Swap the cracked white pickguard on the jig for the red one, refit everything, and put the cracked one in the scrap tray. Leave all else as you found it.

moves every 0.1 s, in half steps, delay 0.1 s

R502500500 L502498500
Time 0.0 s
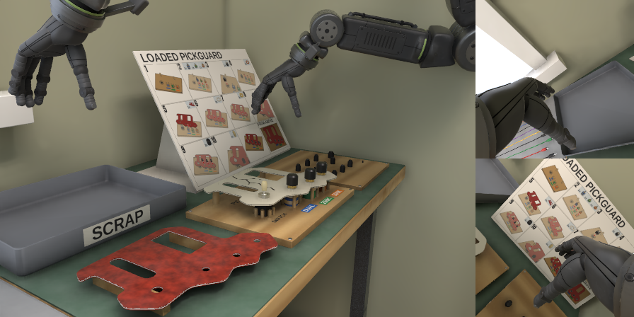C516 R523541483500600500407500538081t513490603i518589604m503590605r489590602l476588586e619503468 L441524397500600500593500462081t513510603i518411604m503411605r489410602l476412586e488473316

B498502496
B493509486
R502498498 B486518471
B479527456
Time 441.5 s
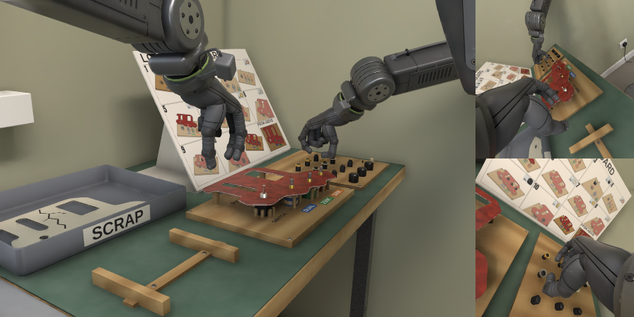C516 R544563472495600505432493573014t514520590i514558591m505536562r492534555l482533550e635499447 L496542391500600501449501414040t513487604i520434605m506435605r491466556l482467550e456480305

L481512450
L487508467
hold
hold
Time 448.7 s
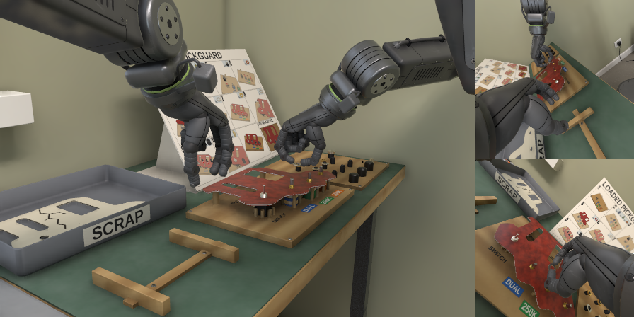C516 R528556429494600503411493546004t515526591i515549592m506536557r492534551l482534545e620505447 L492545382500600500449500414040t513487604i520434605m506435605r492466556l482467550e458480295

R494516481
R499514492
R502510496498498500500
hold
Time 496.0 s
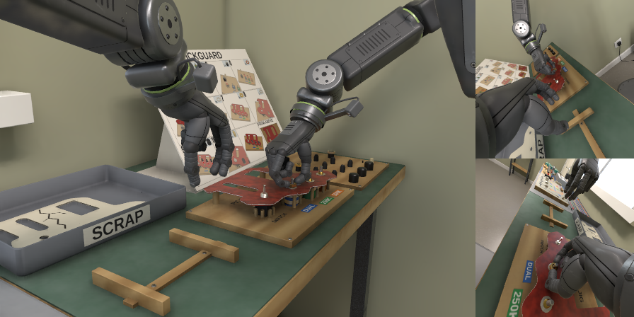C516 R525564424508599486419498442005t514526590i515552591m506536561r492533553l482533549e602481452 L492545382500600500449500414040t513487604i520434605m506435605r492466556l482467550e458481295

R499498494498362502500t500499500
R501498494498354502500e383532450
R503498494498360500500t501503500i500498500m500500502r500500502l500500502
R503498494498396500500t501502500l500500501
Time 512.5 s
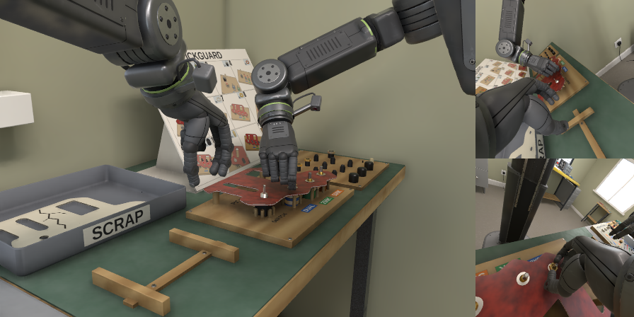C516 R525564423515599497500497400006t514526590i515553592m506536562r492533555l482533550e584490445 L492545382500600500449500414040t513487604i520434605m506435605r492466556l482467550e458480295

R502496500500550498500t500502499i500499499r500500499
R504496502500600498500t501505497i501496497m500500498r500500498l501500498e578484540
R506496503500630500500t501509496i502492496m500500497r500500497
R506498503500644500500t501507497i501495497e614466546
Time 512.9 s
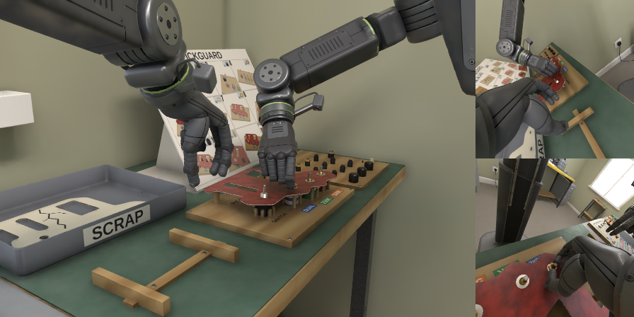C516 R525564423515599495479498402004t515527590i515551591m506536561r492533554l482533549e585489445 L492545382500600500449500414040t513487604i520434605m506435605r492466556l482467550e458480295

R506498503500648500500t501508497i501493497m500500497r500500498l500500498
R506498503498626502500t500504499i500496499m500500499r500500499l500500499
R506498501498584504500t500499500i500500501m500500501r500500501l500500501
R504498498498520504500i500501500m500500502e514496503
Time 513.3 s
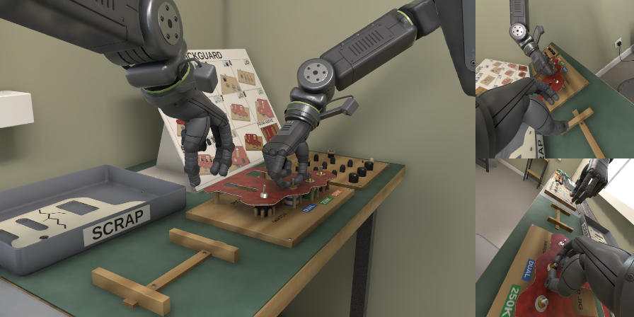C516 R525564424510599488423500436004t514527590i515551591m506536558r492533552l482533547e600483451 L492545382500600500449500414040t513487604i520434605m506435605r492466556l482467550e458480295

R502498496498452502500t500498500i500502500
R501498494498400500500e448552480
R499498494498370500500i500502500
R499496494498358502500m500500501r500500501l500500501e388538456
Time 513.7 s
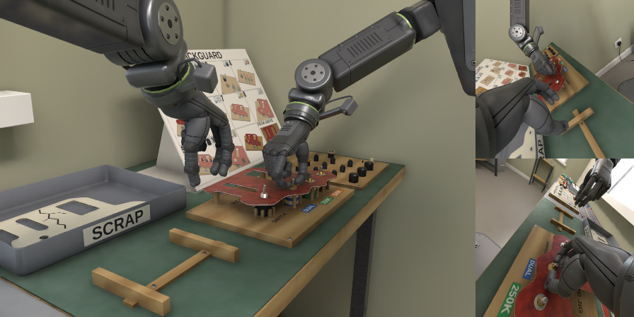C516 R525564424510599488427499431006t514525590i515552591m506536560r492533554l482533548e600485451 L492545382500600500449500414040t513487604i520434605m506435605r492466556l482467550e458480295

R501498494498352502500t500499500m500500502
R503496494498376502500t501500500r499500502l500500502
R503498494500418500500t501503499i500498499r499501501l500500501
R502496498500482500500t500502501i499499501e477500490
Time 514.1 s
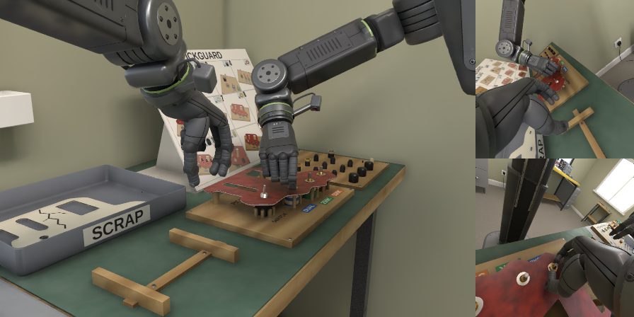C516 R525564423515599496493497400008t514525590i515554591m506536562r492533555l482533549e584490444 L492545382500600500449500414040t513487604i520434605m506435605r492466556l482467550e458480295

R502498502500548498500t500501500i500499500
R504498502500600498500t500503499i500498499m500500499r500500499l500500499e582486539
R506498503500630500500m500500498r500500498l500500498
R506498503500644500500t500504499i500497499m500500498r500500497e614466546
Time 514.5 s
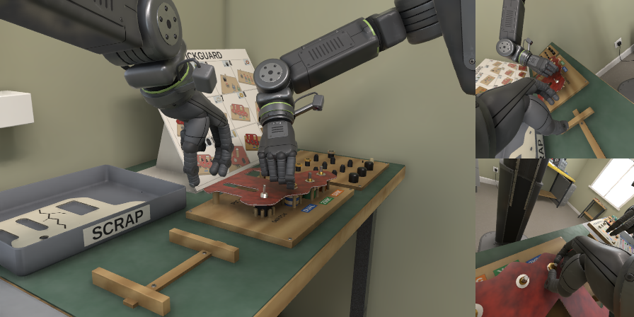C516 R525564423515599495479498402005t514527590i515552590m506536561r491534555l482533549e585490445 L492545382500600500449500414040t513487604i520434605m506435605r492466556l482467550e458480295

R506498503500648500500t501503499m500500498l500500498
R506498501498626502500t501501500i500499500m500500499r500500499l500500499
R506498499496584504500t501500500i500501500m500500501r500500502l500500501
R504498496496520504500t500498500r500500502e514496503
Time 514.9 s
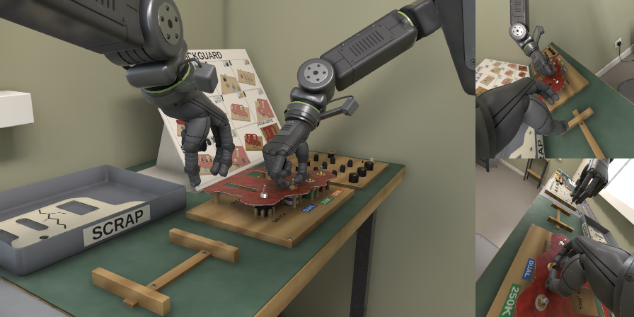C516 R525564424509599487419499441004t514527590i515551590m506536559r491534552l482533547e600483451 L492545382500600500449500414040t513487604i520434605m506435605r492466556l482467550e458480295

R501498494498452502500i500501500
R498496496500400500500t500499500
R499498494500370500500i500501500e411548469
R500498496498358502500
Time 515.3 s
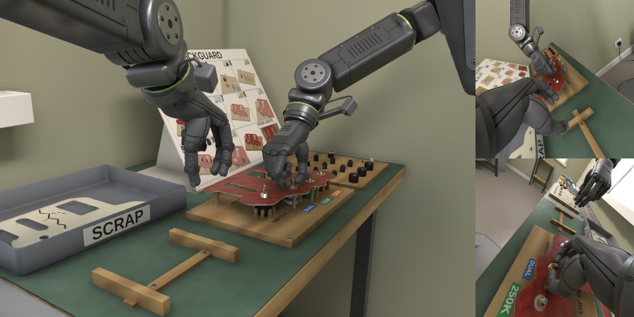C516 R525564423511599489434499425006t514526589i515552590m506536560r491534554l482533549e600485451 L492545382500600500449500414040t513487604i520434605m506435605r492466556l482467550e458480295

R501498494498354502500m500500501l500500501e373522447
R501496494498376500500t501501501i500499501m499500502r500500501l501499501
R503496494500418500500t501502500i500499500m499500501
R502496498500482500500t501505499i500496499m500500498r500500498l501500499e475494489
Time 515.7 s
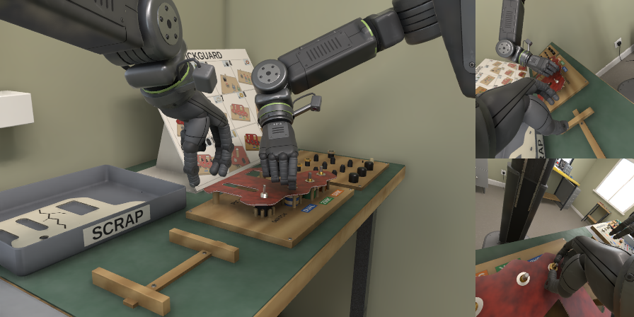C516 R525564423515599497500497400006t514526590i515553591m505536562r491534555l482533550e584490445 L492545382500600500449500414040t513487604i520434605m506435605r492466556l482467550e458480295

R504498502500548500500t501509496i501493497l501500498
R504496502500600498500m500500497
R506496503500630498500t501507497m500500497r500500498l501500498e606478547
R506498503500644500500t501508496i501494498r500500498l500500498
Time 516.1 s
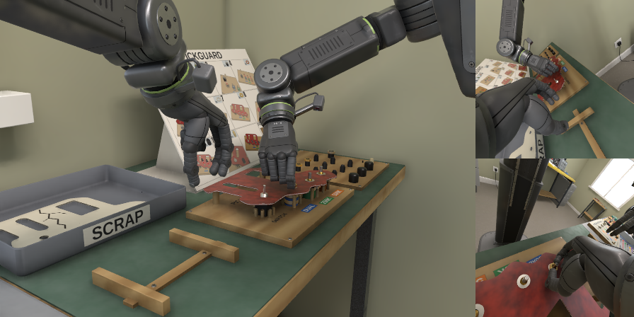C516 R525564423515599495479498402003t514528590i515550590m505536559r491534553l483533548e585489445 L492545382500600500449500414040t513487604i520434605m506435605r492466556l482467550e458480295

R504498504500650500500m500500497r500500498l500500498e597446536
R504498502498626502500t501504498i501497499m500500499r500500499l500500499
R504498500498584504500t501500500i500500501m500500501r500500501l500500501
R504498498498520504500t500499500i499501500m500500502
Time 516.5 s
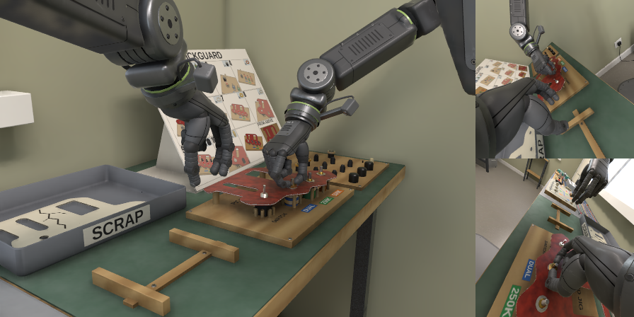C516 R525564424508599487419499441003t514528590i516550590m505536556r492533551l482533546e600482451 L492545382500600500449500414040t513487604i520434605m506435605r492466556l482467550e458480295

R502498496498452502500t500498500i499502500e485534492
R500498496500400500500
R498496496498370500500i500501500e411552469
R499496494498358500500t500499500i500501500m500500501r500500501l501500501
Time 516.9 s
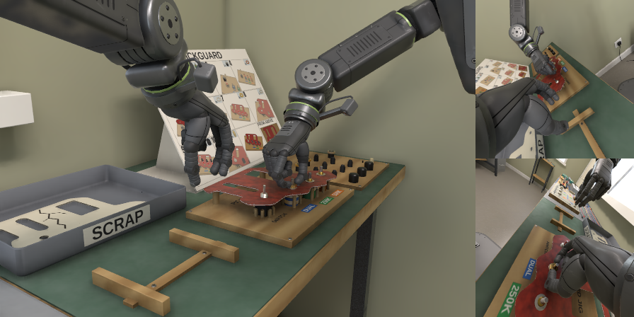C516 R525564423511599489434499425006t514526590i515552590m505536558r492533552l482533547e600484451 L492545382500600500449500414040t513487604i520434605m506435605r492466556l482467550e458480295

R501498494498352502500i500501501m500500502e377528445
R501496494498376502500t501502500m500500504r500500503l500500503
R503498494498418500500t501506498i500497499m500500502r500501501l500500501
R502498498500482498500t501509497i501493498m500501498r500501498l500501499
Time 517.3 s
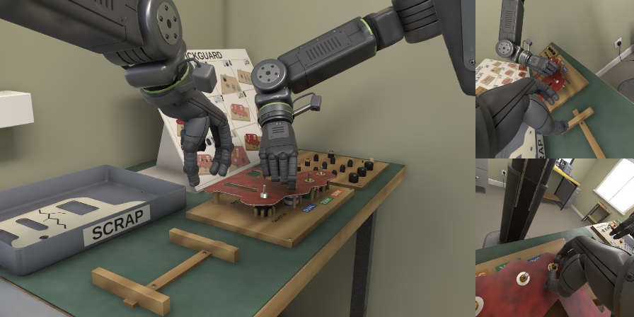C516 R525564423515599497500497400006t515526590i515553591m505536561r492533554l482533549e584489445 L492545382500600500449500414040t513487604i520434605m506435605r492466556l482467550e458480295

R504498500502548498500i501494498m500500497l501500498e536496520
R504498502502600500500m500500497l501500498
R506496503500630500500t501508497i501494498m500500497r500500498l500500498e609478550
R506498503500644500500t501509496r500500498l500500498
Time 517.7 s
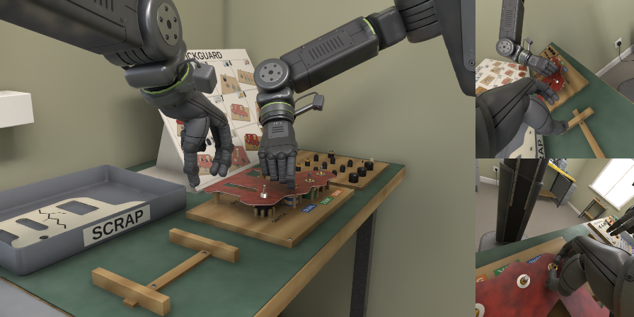C516 R525564423515599495479498402003t515528590i515551590m505536558r492534552l483533547e585489445 L492545382500600500449500414040t513487604i520434605m506435605r492466556l482467550e458480295

R506498503498650500500t501510495i501493497m500500497r500500498l500500498e599448536
R504500502498628502500t501505498i501496499m500500499r500500499l501500500
R504498500496584504500t500499500i500500499m500500502r500500501l500500501
R502498498498520504500i500501500m500500502
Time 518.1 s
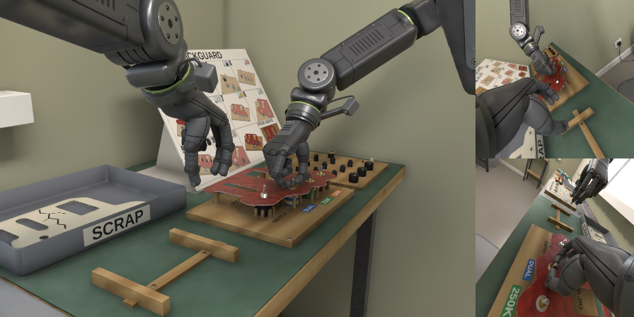C516 R525564424509599488423499436003t515528590i515551591m505537555r492534550l482533545e600483451 L492545382500600500449500414040t513487604i520434605m506435605r492466556l482467550e458480295

R500498496498452502500t500498500i500502500e485536492
R500498496500400500500t500498500i500502500
R499498494500370500500e411550469
R499496494498356502500m500500501r500500501
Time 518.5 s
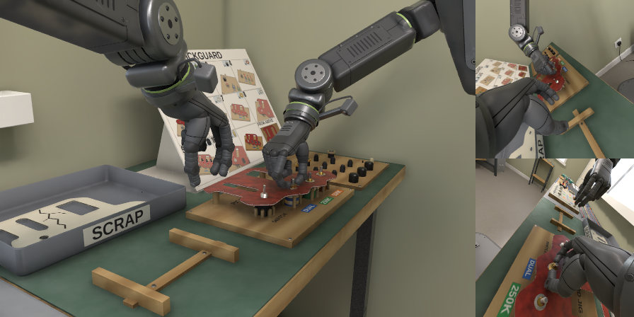C516 R525564423511599489434499425006t514526590i516553590m505537557r492534551l482533546e600484451 L492545382500600500449500414040t513487604i520434605m506435605r492466556l482467550e458480295

R501498492498352502500t500499500i499501501m500500503r500500502l500500501e375526445
R503496494498376500500t500501500i499499501m500500505r500500504l500500504
R503498494498418500500t501504499i500498500r500500503l500500503
R502496498500482498500t501508497i501494498m500500499r500500499l501500500
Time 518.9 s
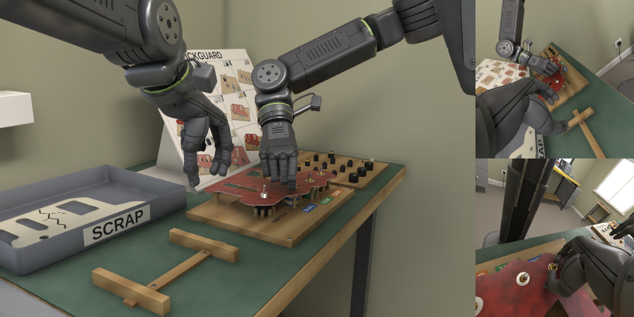C516 R525564423515599497500497400006t514526590i515553591m505536561r492534554l482533549e584490445 L492545382500600500449500414040t513487604i520434605m506435605r492466556l482467550e458480295

R502498502500550498500t501510496i501493496l501500498
R504496502500600498500t501506497i501496498m500500497e582488541
R506496503500630500500t501507497i501495498m500500497r500500498l500500498
R506496503500644500500t501508497i501494498r500500498l500500498e614466546
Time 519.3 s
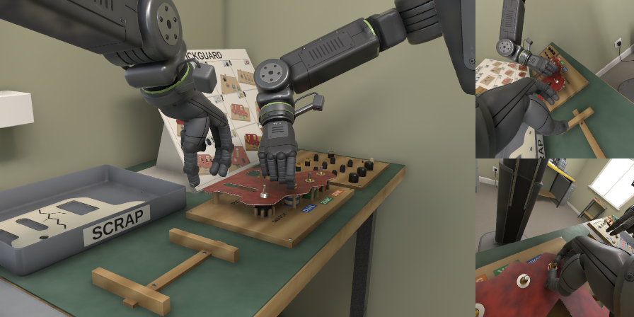C516 R525564423515599495478498402003t515528590i515551590m505536558r492534552l483533548e585490445 L492545382500600500449500414040t513487604i520434605m506435605r492466556l482467550e458480295

R506498503500648500500t501509496i501493497m500500497r500500498
R506498501498626502500t500505498i500496498m500500499e572446526
R504498500496584504500t500500499i500500499m500500502r500500501l500500501
R504500498t500499500i500501500m500500502
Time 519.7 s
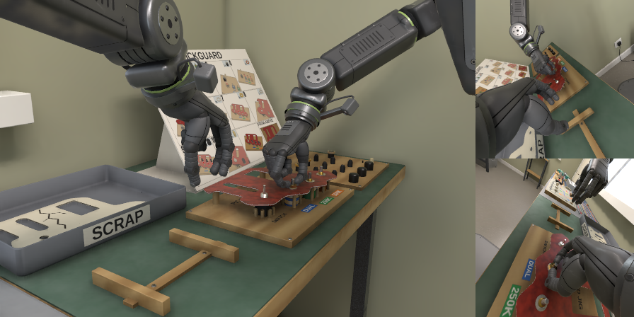C516 R525564424508599487419499441003t515528590i515551591m505536556r492534550l482533546e600483451 L492545382500600500449500414040t513487604i520434605m506435605r492466556l482467550e458480295

Rt500498500i500502500
Rt500497500i500503500
Rt500496501i500503500
Rt500497500m500500501r500500501
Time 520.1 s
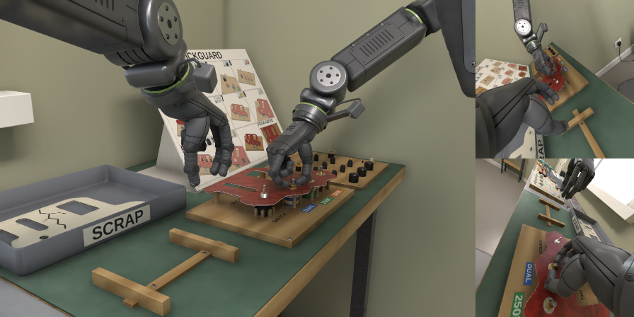C516 R525564424506599485413497451006t514526590i515553590m505536558r492534552l482533547e603481452 L492545382500600500449500414040t513487604i520434605m506435605r492466556l482467550e458480295

Ri499502501m500500503r500500502l500500501
Rt500499500m500500503
R500498498502476500500t500502500i500499500m500500503r499500503l500500503
R500496496502434500500t501505499i501496499m500500501r499500501l500500501e475540489
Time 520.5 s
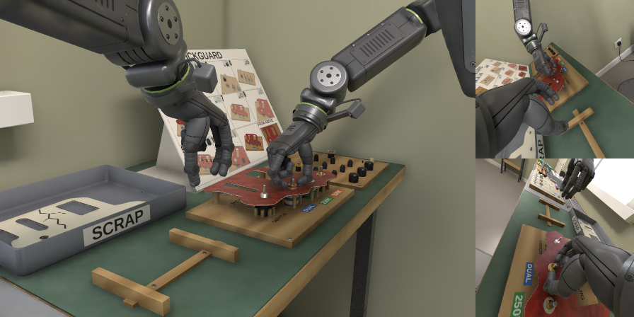C516 R525564424505599485413497451010t514523590i514556591m505536560r492534554l482533548e603481452 L492545382500600500449500414040t513487604i520434605m506435605r492466556l482467550e458480295

R500496496502394500500t500501500i500499500m500500502r500500501l500500502
R498496496500368500500t500499501r500500501e411550467
R498498496498358500500
R501498494498354500500i500501501e371522446
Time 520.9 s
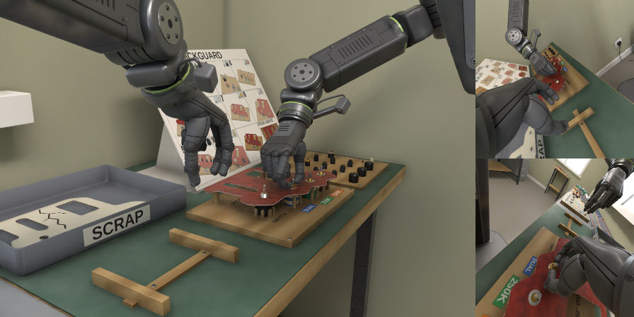C516 R525564424512599491449499414008t515525590i515554591m505536562r492534555l482533550e597487450 L492545382500600500449500414040t513487604i520434605m506435605r492466556l482467550e458480295

R503498494498376500500t500504500i500496501
R503496494498418500500t500503499i500498500m500500499r500500499l501500499e422498462
R502496498500482500500t500506497i501494497m500500498r500500498l501500498
R502496502500550498500t501509496i502493496m500500497r500500497
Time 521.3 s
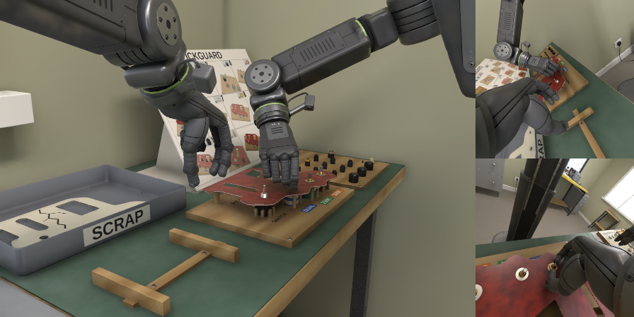C516 R525564423515599498507497400005t515527590i515552592m506536562r492534555l482533550e581490443 L492545382500600500449500414040t513487604i520434605m506435605r492466556l482467550e458480295

R504496502500602498500t501507497i501495497m500500497l500500498e580484541
R506496503500630500500t501507497i501495498m500500497r500500498l500500498
R506496503500644500500t501508496i501493497m500500497r500500498e612464546
R506498503500648500500t501509496r500500498l501500498
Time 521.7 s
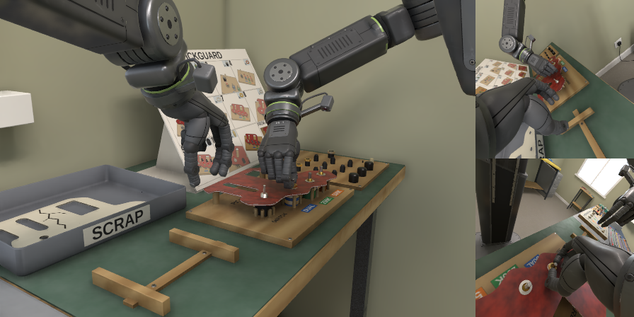C516 R525564423514599492461498408003t515528590i515551590m506536558r492533552l482533547e589488447 L492545382500600500449500414040t513487604i520434605m506435605r492466556l482467550e458480295

R506498501498626502500t500504498i500496498r500500499l500500499e570446525
R506498501496584504500t500499500i499500500m500500502r500500501l500500501
R504498498496520504500i500501500m500500502
R502498496498452500500t500498500i500502500e483532492
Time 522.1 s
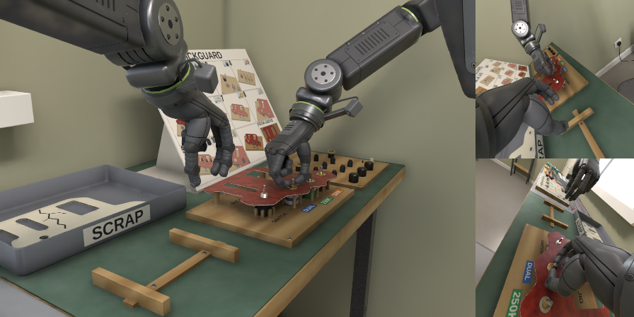C516 R525564424507599486417498445003t514528590i515551591m506536557r492533551l482533546e601481452 L493545382500600500449500414040t513487604i520434605m506435605r492466556l482467550e458481295

R501496494500400500500t500498500i500502500
R499498494500370500500i500502500m500500501r500500501l500500501e413548467
R499498494498358502500t500498501m500500502r500500502
R501498494498352502500i500501501m500500503l500500501e375528445
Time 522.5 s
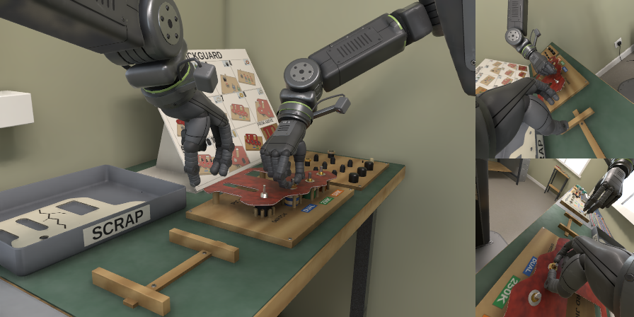C516 R525564424513599491449499414006t515526590i515553591m506536559r492533553l482533548e597486450 L492545382500600500449500414040t513487604i520434605m506435605r492466556l482467550e458480295

R501498494498376500500t500501500i500498501m500500503r500500502l500500502
R502498496498418500500t500503499i500498500m500500501
R502496498500482500500t500502500i500498500m500500501
R504496502500550500500t500501499i500499499e534494522
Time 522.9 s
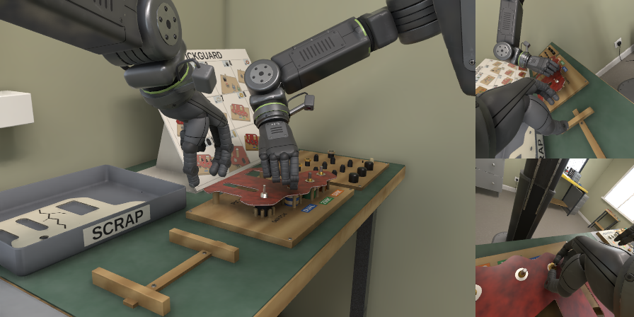C516 R525564423515599498507497400005t515526590i515552591m506536562r492533555l482533550e581490443 L492545382500600500449500414040t513487604i520434605m506435605r492466556l482467550e458480295

R504496502502600498500t500503499i500497499m500500499r500501499l501500499
R506496503500630498500m500500498r500500498l501500498
R506496503500644500500i500497499m500500497r500500498e616468544
R506498503498648502500t501503499r500500498l500500498
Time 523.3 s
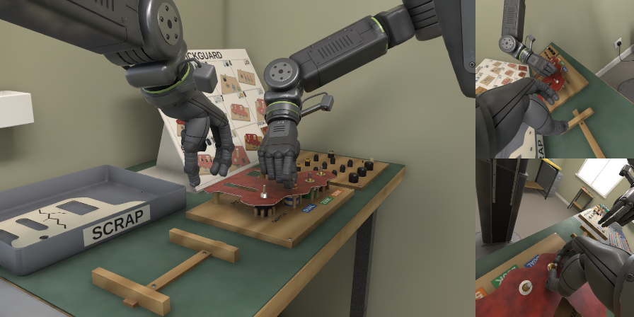C516 R525564423514599493461499408004t514527590i515551591m506536561r492534554l482533549e589488447 L492545382500600500448500414040t513487604i520434605m506435605r492466556l482467550e458480295

R506498503498626502500t500502499i500498499m500500499r500500499l500500499e570444525
R504500500496584504500t500500499i500500501m500500502r500500501l500500501
R502498498498520502500t500499500i500501500m500500502
R500496496498452502500t500498500i500502500e483532492
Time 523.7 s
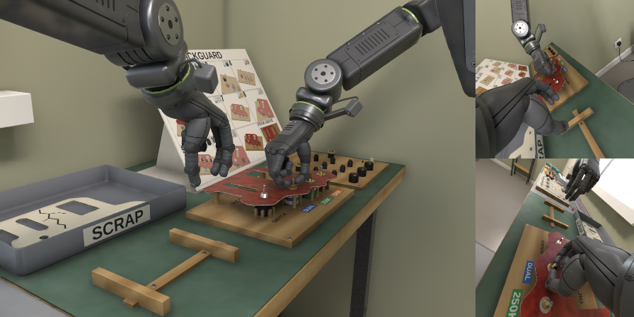C516 R525564424507599486415498447004t514527590i515551591m506536560r492533553l482533548e601481452 L492545382500600500449500414040t513487604i520434605m506435605r492466556l482467550e458480295

R500496496500400500500
R501498494498370502500i499502500e415552467
R501498494498358502500t500499501m500500501r500500501l500500501
R501500494498354502500i500501501e375528445
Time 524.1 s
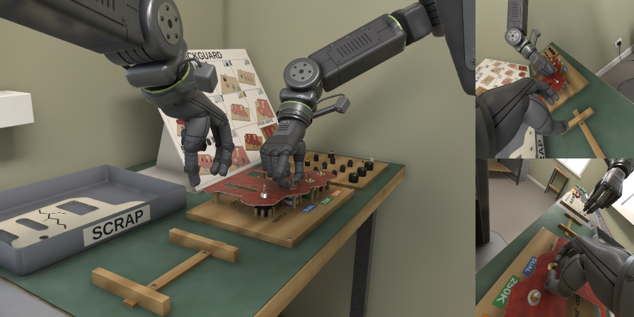C516 R525564424512599491449498414007t514525590i515554591m506536561r492533554l482533549e597486450 L492545382500600500449500414040t513487604i520434605m506435605r492466556l482467550e458480295

R501498494498376500500t501502501i500498501r500500501
R501498494500418500500t501503499i500498499
R502496498500482498500t500502500i500498500
R504496500502548498500t500501499i500498499
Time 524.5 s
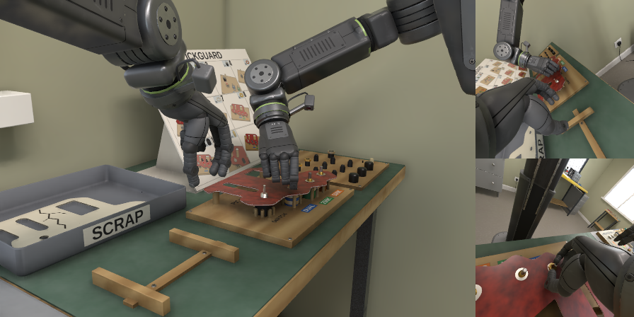C516 R525564423515599498507497400005t514526590i515552591m506536562r492533555l482533550e581490443 L492545382500600500449500414040t513487604i520434605m506435605r492466556l482467550e458480295

R504496502500600498500t501503499i501496499m500500499r500501499l500500499e580488541
R506496503500630500500m500500498r500500498l500500498
R506498503500644500500t501504499r500500498e614466546
R506500503500650502500i500497499m500500498r500500498l500500498
